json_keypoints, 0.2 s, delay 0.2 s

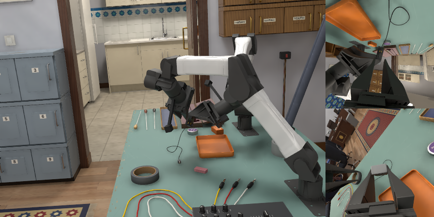R 318 -146 136, 85 -14 -51, -42 -76 -50, 34. L 366 -75 149, -39 -68 -63, 82 -57 10, 22. Camera 508 1128 523, -5 -96 -27, -100 7 -7
{"right": {"points": [216.4, -129.5, 196.9, 329.6, -125.2, 149.0, 306.9, -166.3, 122.1]}, "left": {"points": [412.5, 6.1, 224.5, 383.1, -86.9, 151.6, 348.8, -63.2, 147.2]}}

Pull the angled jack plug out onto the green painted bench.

{"right": {"points": [216.3, -129.6, 197.3, 327.6, -129.5, 147.3, 309.1, -163.2, 125.6]}, "left": {"points": [411.1, 2.2, 216.8, 381.1, -91.5, 145.0, 346.7, -67.7, 140.6]}}
